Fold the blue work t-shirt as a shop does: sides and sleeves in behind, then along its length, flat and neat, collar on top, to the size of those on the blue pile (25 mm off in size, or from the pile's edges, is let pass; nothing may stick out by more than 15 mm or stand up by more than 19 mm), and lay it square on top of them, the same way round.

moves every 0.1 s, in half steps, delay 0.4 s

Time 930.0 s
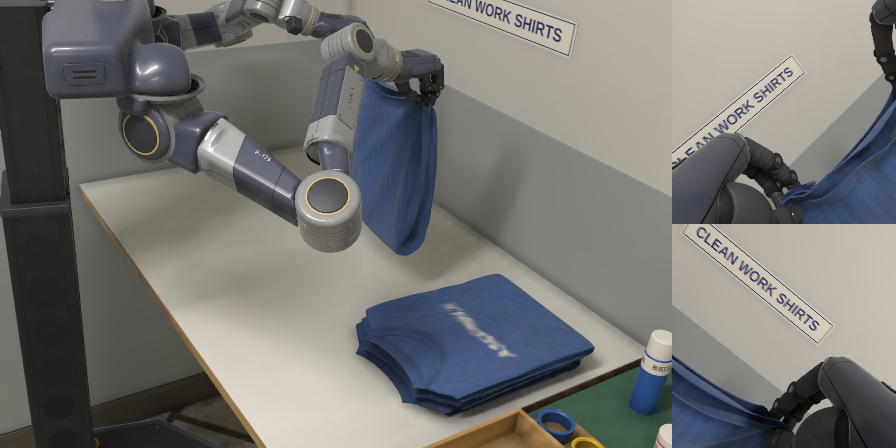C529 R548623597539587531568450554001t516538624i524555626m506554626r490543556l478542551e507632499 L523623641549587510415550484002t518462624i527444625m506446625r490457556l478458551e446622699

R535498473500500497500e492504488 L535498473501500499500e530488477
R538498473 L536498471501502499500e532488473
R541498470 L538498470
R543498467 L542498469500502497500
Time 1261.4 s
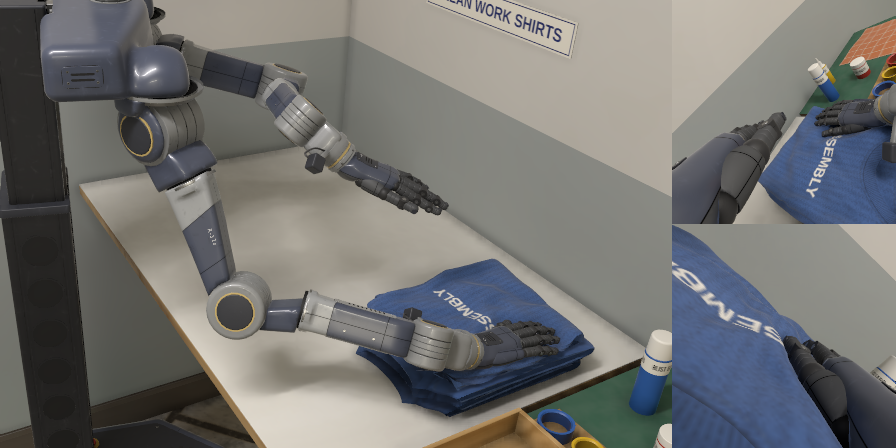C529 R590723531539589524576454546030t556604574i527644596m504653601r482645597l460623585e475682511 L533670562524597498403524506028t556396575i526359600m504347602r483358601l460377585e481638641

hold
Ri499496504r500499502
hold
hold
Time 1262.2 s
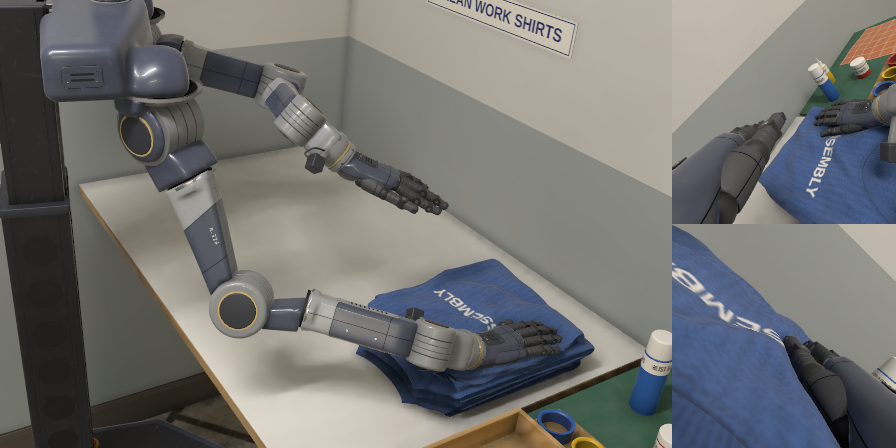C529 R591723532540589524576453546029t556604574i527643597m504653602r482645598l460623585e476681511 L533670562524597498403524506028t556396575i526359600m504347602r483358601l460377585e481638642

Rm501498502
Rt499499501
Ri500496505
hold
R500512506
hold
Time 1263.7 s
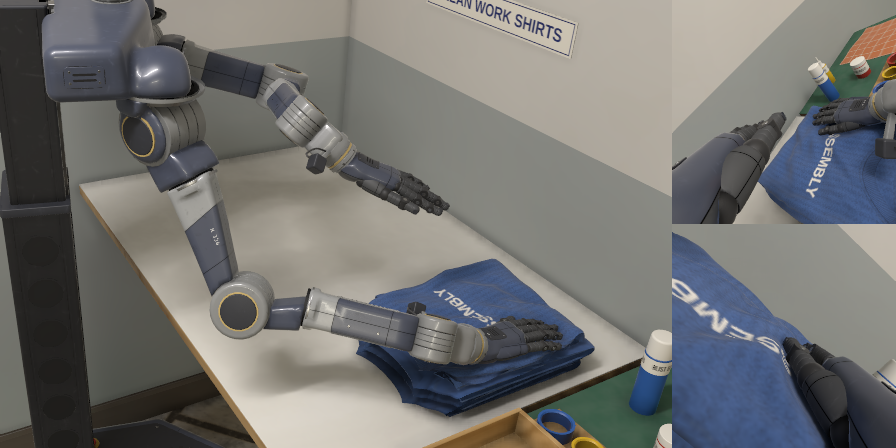C529 R591720532538589523576455546028t555604575i526641600m504652604r482644598l460623585e476681511 L534670562524597498403524506028t556396575i526359600m504347602r483358601l460377585e481638642

R493458496498498504500i500502497
R489458494497496506500i500501499
R485458492497496506500
R485458490497496506500e502488479
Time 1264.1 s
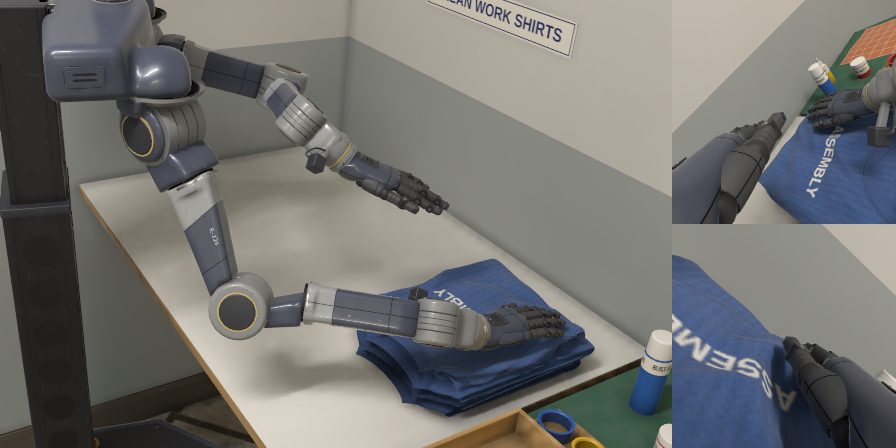C529 R590713532538590523576456547029t555604574i526642599m504653602r482645597l460623585e476681510 L534670562524597498403524506028t556396575i526359600m504347602r483358601l460377585e481638642

R483458488497494503500e504486477
R483460488497492503500
R483460488497490503500
R482460487497490503500
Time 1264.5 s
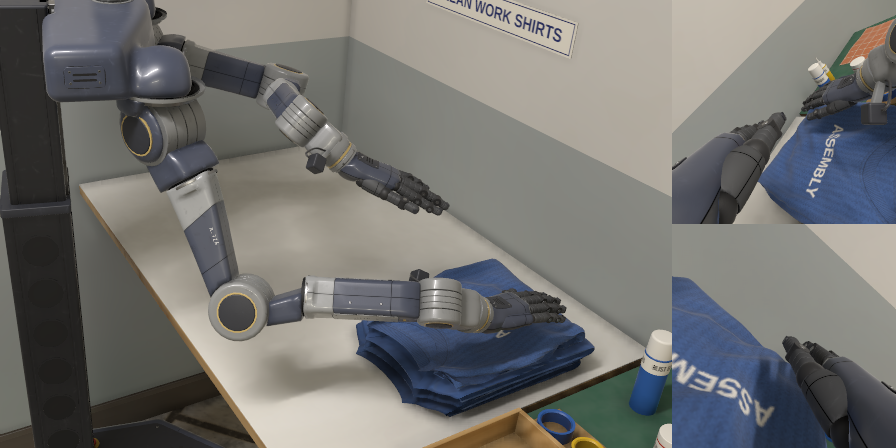C529 R588704530534592522577460550030t556604574i527644597m504653602r482645598l460623585e476679507 L534670562524597498403524506028t556396575i526359600m504347602r483358601l460377585e481638642

R481458488497490503500
R479458487498490504500
R478460485498490504500
R476460484499490501500
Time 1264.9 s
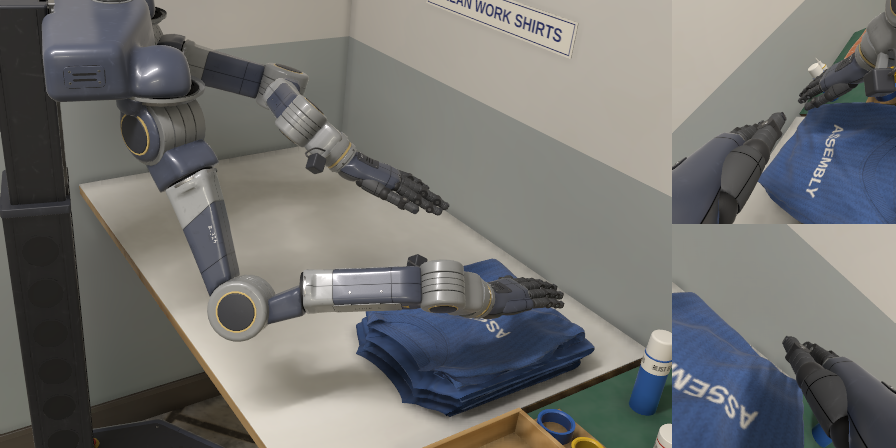C529 R585696527530593522574463555029t556604574i527644597m504653602r482645598l460623585e477677502 L534670562524597498403524506028t556396575i526359600m504347602r483358601l460377585e481638642

R476460484499488501500
R475460482497488503500
R474464484497490503500
R474464484497490503500
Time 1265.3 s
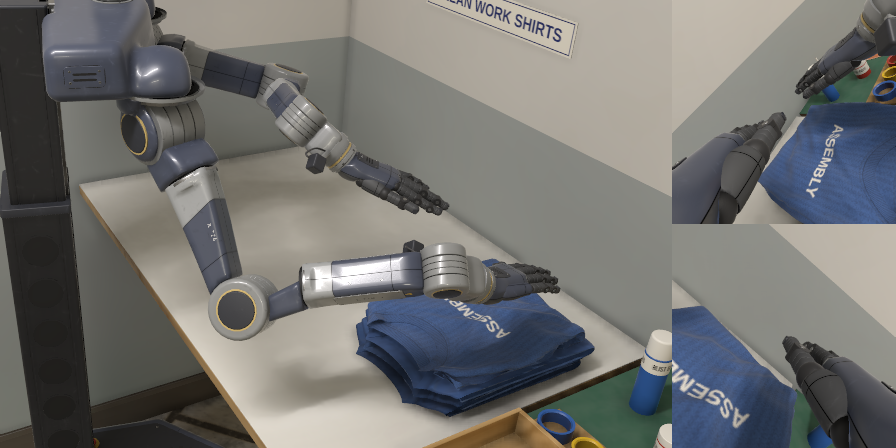C529 R581688524527594522571465561029t556604574i527644597m504653602r482645598l460623585e478674499 L534670562524597498403524506028t556396575i526359600m504347602r483358601l460377585e481638642

R475466482498490504500
R475466482497490503500
R474470481497492503500e501480477
R472470482497492503500
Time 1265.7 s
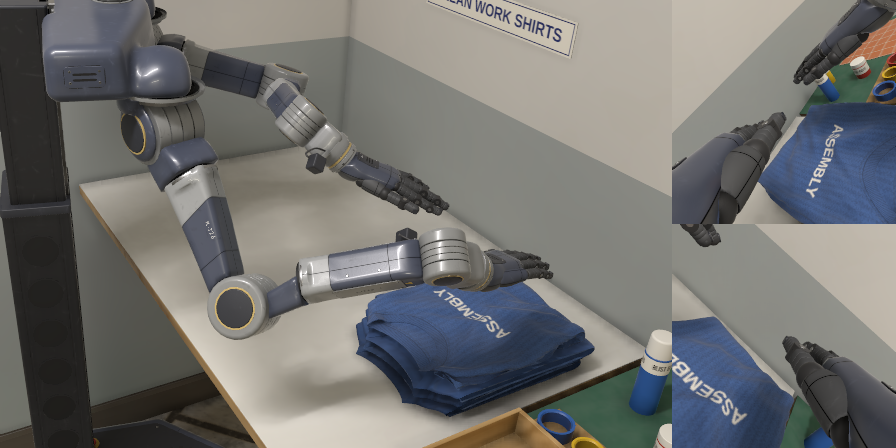C529 R576680520524595522566467568029t556604574i527644597m504653602r482645598l460622585e479671495 L534670562524597498403524506028t556396575i526359600m504347602r483358601l460377585e481638642

R472472482499492501500
R474472484500492503500
R475476485498492504500
R476478484497492503500
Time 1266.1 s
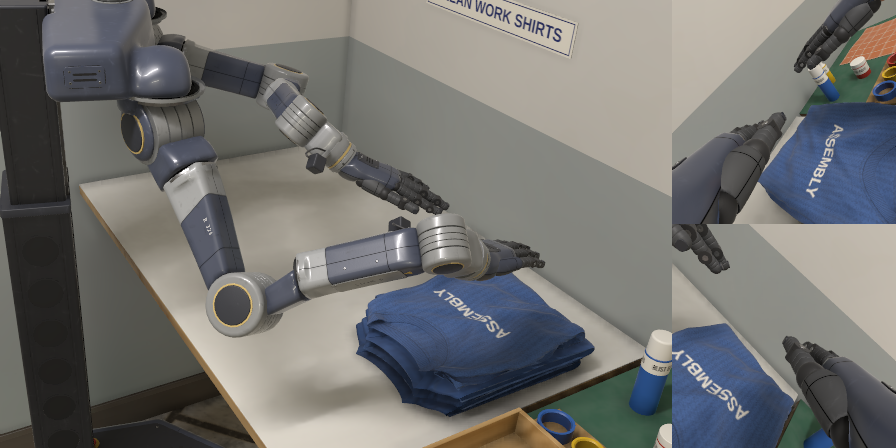C529 R570673515520595522562470573029t556604574i527644597m504653602r482645598l460623585e479667491 L534670562524597498403524506028t556396575i526359600m504347602r483358601l460377585e481638642

R476480484499492501500
R476480487499494501500
R479482487499494501500
R482484490
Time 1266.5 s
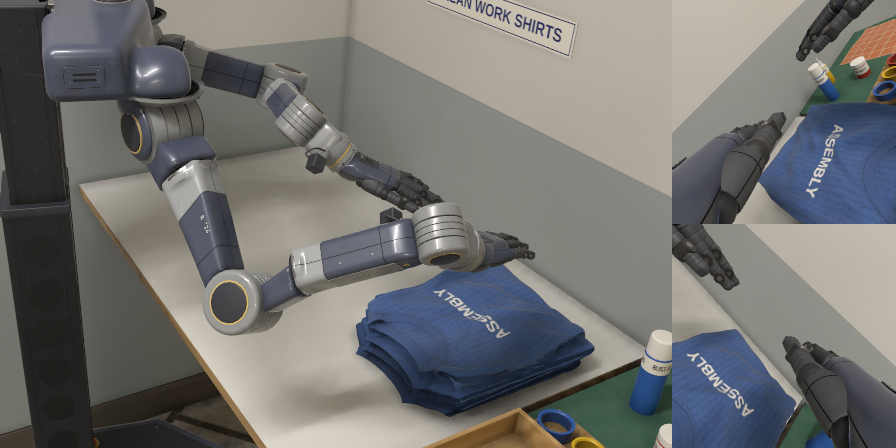C529 R565668512517596522558472577029t556604574i527644597m504653602r482645598l460623585e479664488 L534670562524597498403524506028t556396575i526359600m504347602r483358601l460377585e481638642

R489492494499498501500
R494496500
hold
hold
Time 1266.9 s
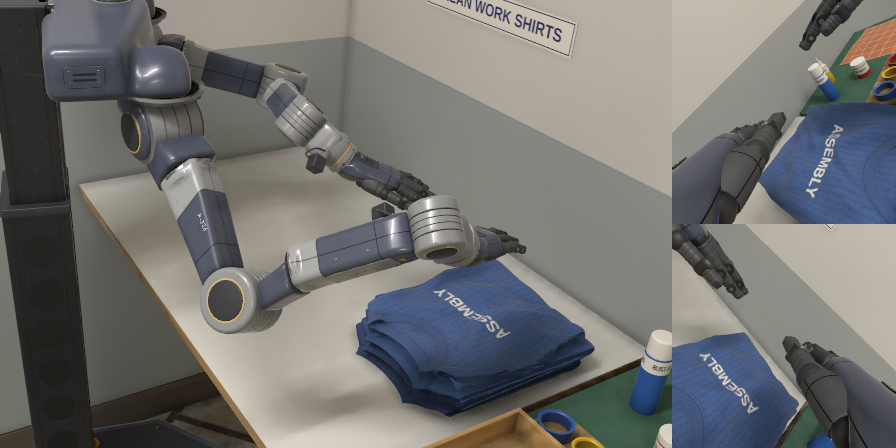C529 R561664508515596522554474580029t556604574i527644597m504653602r482645598l460623585e478662485 L534670562524597498403524506028t556396575i526359600m504347602r483358601l460377585e481638642

R501504504501502499500
R505512506501504499500
R507518507501504499500
R508522509501506499500
R511522509501508499500
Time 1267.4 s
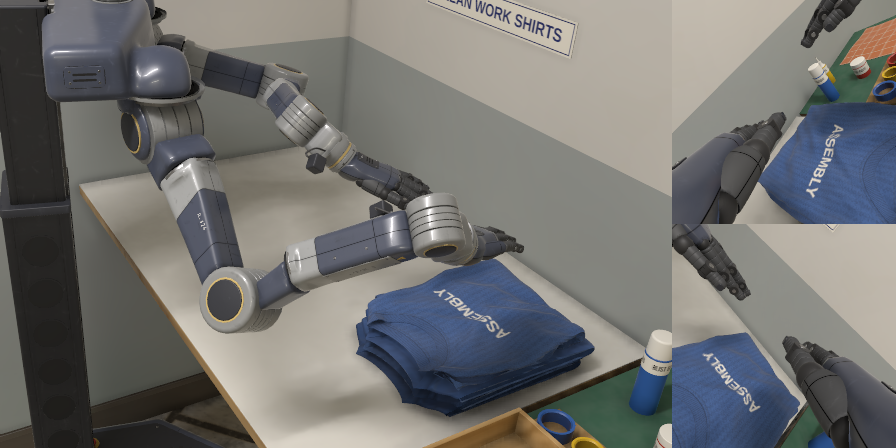C529 R560663507514597521554474580029t556604574i527644597m504653602r482645598l460623585e478661485 L534670562524597498403524506028t556396575i526359600m504347602r483358601l460377585e481638642

R510522510501508499500
R511526512501508499500
R511528512500508497500
R514530512500508497500
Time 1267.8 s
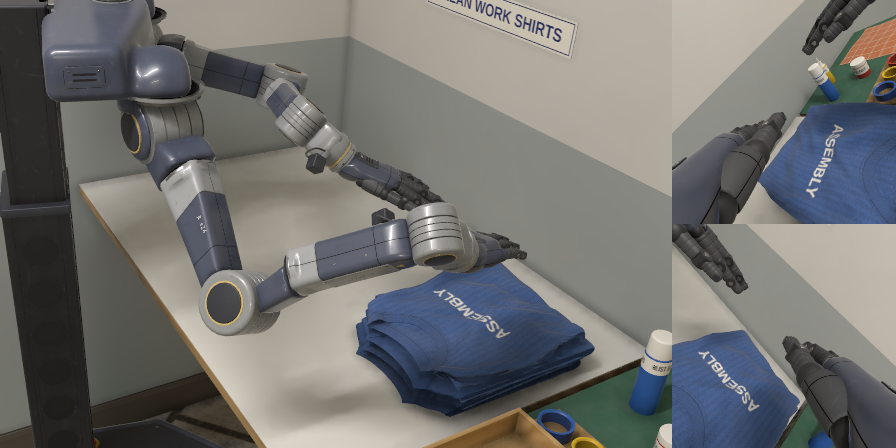C529 R562667509516596522556473578029t556604574i527644597m504653602r482645598l460623585e477664486 L534670562524597498403524506028t556396575i526359600m504347602r483358601l460377585e481638642

R514530512501508499500e494512508
R512530513501510499500
R512532513501510499500
R514534515500510497500
